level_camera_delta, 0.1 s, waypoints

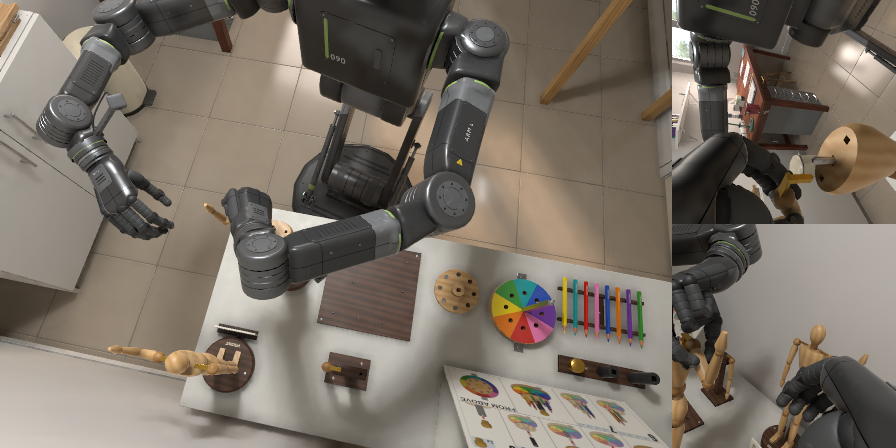R -320 720 274, 54 82 -19, 27 -38 -88, 50, tips 15 14 125, 21 79 126, 4 80 125, -12 80 122, -27 82 109. L -177 711 256, -57 81 12, -17 3 -98, 9, tips 16 -34 124, 25 -58 125, 6 -59 125, -10 -43 56, -22 -42 51. Base. Camera 1033, 0 94 33, 100 0 0

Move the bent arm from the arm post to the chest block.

R500500500499500501499t500500500i500499500m500500500r500500500l500500500 L501503498501501500491t502490497i498505498m499503499r500500500l501500500 B500500500
